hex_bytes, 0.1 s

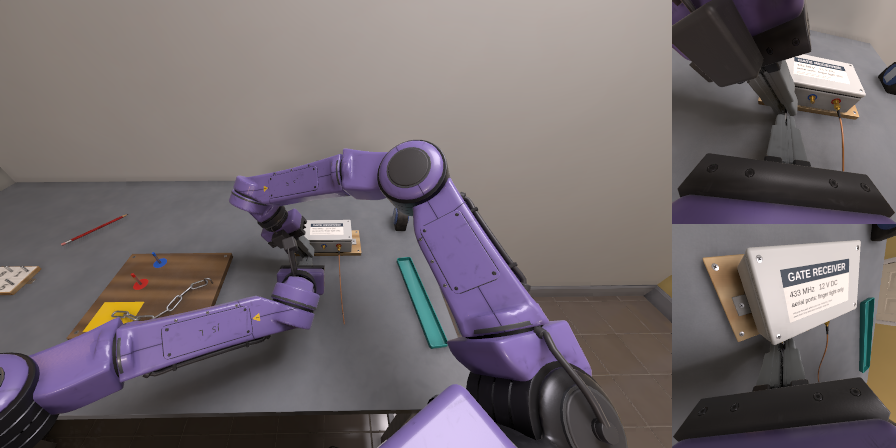R -74 489 437, 50 87 0, 87 -50 -1, 7. L -72 495 401, 0 53 85, 100 0 0, 1. Base. Head -31 42. Camera 1393, 0 67 74, 100 0 0

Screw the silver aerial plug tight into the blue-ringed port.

7F0822814800800800F327F78267F2800800800FD5800800800800800
